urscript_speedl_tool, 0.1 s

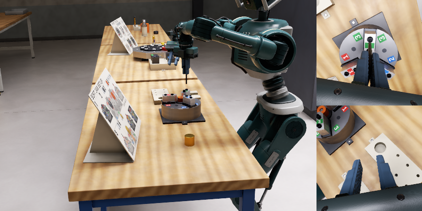R 65 493 2154, -26 77 -58, -91 1 42, 26. L 121 489 1940, 0 100 0, 82 0 -57, 6. Base. Camera 692, -1 32 95, 100 2 0

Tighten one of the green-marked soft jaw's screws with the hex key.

speedl(in_tool([0.000, 0.000, 0.000, 0.00, 0.00, 0.00]), a=5) # right
rq_move(195) # right
speedl(in_tool([0.000, 0.009, 0.002, 0.00, -0.01, -2.19]), a=5) # left
rq_move(255) # left
set_base([0.000, 0.000, 0.00])
